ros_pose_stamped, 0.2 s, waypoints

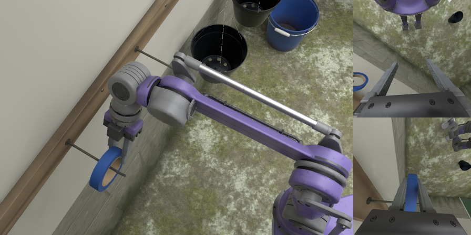R 407 -395 1140, 30 30 -91, -71 71 0, 25. L 286 -14 1287, 0 0 -100, 0 100 0, 80. Camera 330 -85 2062, -9 -37 -92, -97 24 -1
right_pose: {position: {x: 0.4073, y: -0.3945, z: 1.1400}, orientation: {x: -0.373, y: 0.902, z: 0.084, w: 0.201}}
right_gripper: {position: 0.0247}
left_pose: {position: {x: 0.2861, y: -0.0145, z: 1.2866}, orientation: {x: 0.000, y: 1.000, z: 0.000, w: 0.000}}
left_gripper: {position: 0.0800}

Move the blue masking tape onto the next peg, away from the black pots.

right_pose: {position: {x: 0.4066, y: -0.3950, z: 1.1406}, orientation: {x: -0.373, y: 0.902, z: 0.084, w: 0.199}}
right_gripper: {position: 0.0407}
